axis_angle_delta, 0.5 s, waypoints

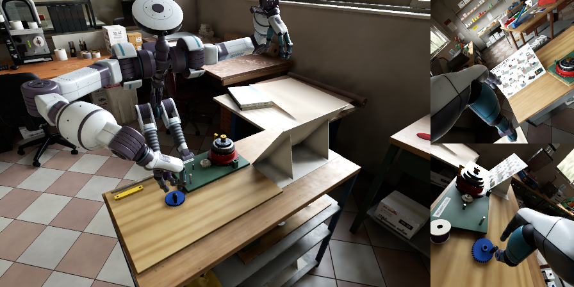R 814 -234 106, 1 1 -100, 31 95 1, 13, tips 22 34 153, 23 82 154, 8 54 92. L 476 483 424, 0 0 -100, -100 0 0, 119, tips 21 14 152, 30 -130 154, 6 -130 154. Base. Camera 1467 -424 746, -72 41 -56, 49 87 0

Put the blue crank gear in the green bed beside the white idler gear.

right position: 0.1 -0.1 -4.5; rotation: -0.10 0.07 0.99 0.9; gripper: 1.5; thumb: 0.0 -0.1 0.0; index: 0.0 0.1 0.0; middle: 0.0 0.0 0.0
left position: 0.0 0.0 0.0
base: 0.0 0.0 0.0
